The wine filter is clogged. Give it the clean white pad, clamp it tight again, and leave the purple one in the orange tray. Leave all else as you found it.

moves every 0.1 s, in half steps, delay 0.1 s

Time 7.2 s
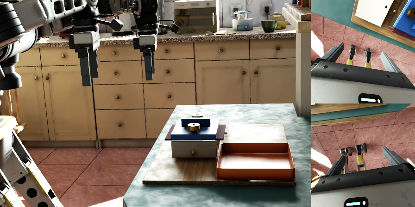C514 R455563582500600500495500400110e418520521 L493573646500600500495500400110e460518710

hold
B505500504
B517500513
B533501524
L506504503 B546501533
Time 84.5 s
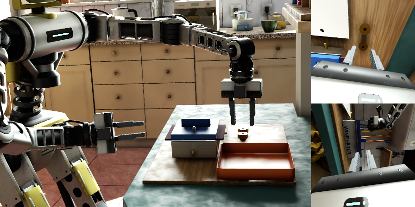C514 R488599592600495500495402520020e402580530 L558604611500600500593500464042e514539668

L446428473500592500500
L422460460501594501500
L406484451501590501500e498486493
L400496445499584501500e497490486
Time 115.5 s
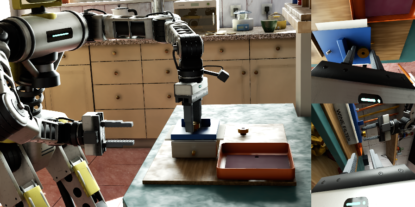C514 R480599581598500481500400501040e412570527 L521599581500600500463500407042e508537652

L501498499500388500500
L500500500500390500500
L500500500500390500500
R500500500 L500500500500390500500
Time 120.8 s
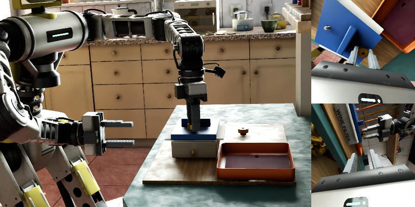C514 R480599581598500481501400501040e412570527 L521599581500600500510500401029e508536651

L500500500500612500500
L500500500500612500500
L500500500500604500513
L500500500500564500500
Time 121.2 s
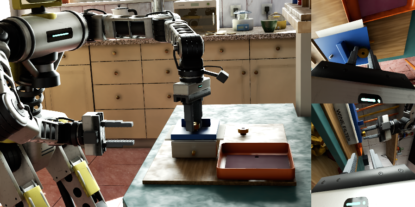C514 R480599581598500481500400501040e412570527 L521599581500600500433500426029e508536652

L500500500500522500500
hold
L500500500500492500500
L500500500500454500500
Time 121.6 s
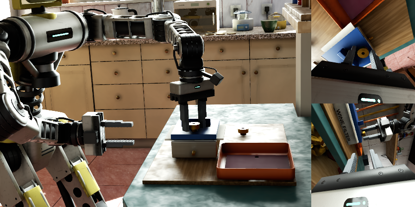C514 R480599581598500481500400501040e412570527 L521599581500600500415500448042e508537652

L500500500500412500500
L500500500500392500500
L500500500500390500500
L500500500500390500500
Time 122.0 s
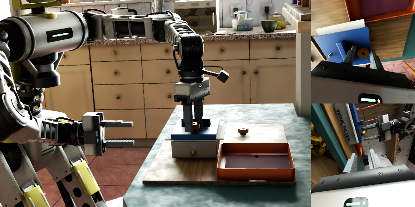C514 R480599581598500481500400501040e412570527 L521599581500600500455500411042e508537652

L500500500500390500500
L500500500500390500500
L500500500500388500500
L500500500500388500500
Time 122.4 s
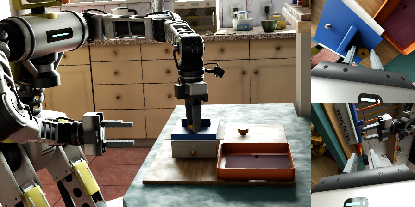C514 R480599581598500481500400501040e412570527 L521599581500600500535500406042e508536651

L500500500500390500500e501490499
L500500500500390500500
L500500500500390500500
L500500500500390500500
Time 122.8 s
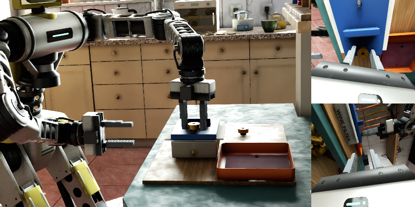C514 R480599581598500481500400501040e412570527 L521599581500600500593500464042e508535651

L500500500501390499500
L500500500501390499500
L500500500500388500500
L500500500499388499500
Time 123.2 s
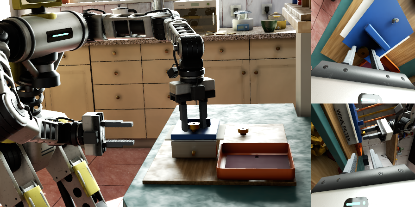C514 R480599581598500481500400501040e412570527 L521599581500600501590500544042e508535651

L500500500499390499500
L500500500500390500500
L500500500500390500500
L500500500500390500500
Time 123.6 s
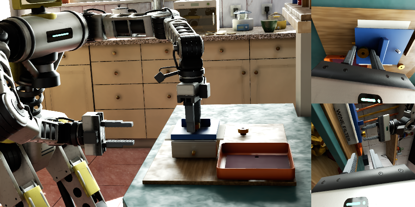C514 R480599581598500481500400501040e412570527 L521599581500600500527500596042e508534651

L500500500500390500500
L500500500500390500500
L499500499500390500500
L499500499500388500500
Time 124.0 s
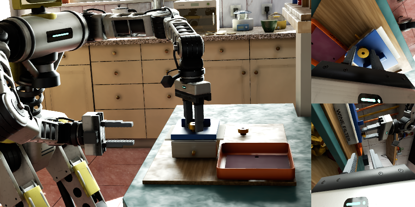C514 R480599581598500481500400501040e412570527 L521599581500600500447500585042e508533651

L500500500500396500500
L500500500500436500500
L500500500500478500500
hold
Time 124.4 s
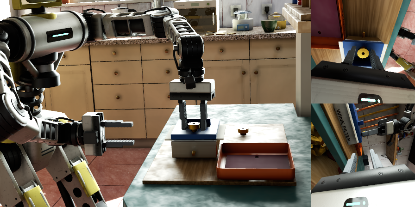C514 R480599581598500481500400501040e412570527 L521599581500600500405500530042e508533651

hold
L500500500500500500460
L500500500500500500460
L500500500500500500460
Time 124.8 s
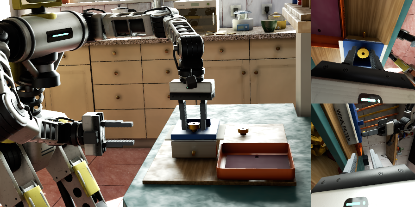C514 R480599581598500481500400501040e412570527 L521599581500600500405500530031e508533651

hold
L501500501500526500500
L501500501500570500500
L501500501500600500500
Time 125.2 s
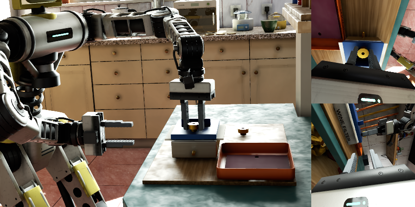C514 R480599581598500481500400501040e412570527 L521599581500600500410500544030e508533651

L500500500500608500500
L500500500500610500500
L501500501500610500500
L501500501500610500500
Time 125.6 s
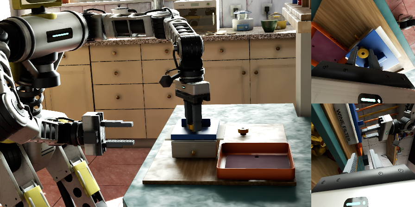C514 R480599581598500481500400501040e412570527 L521599581500600500470500595030e508534651

L501500501500612500500
L500500500500612500500
L500500500500610500500
L500500500500610500500
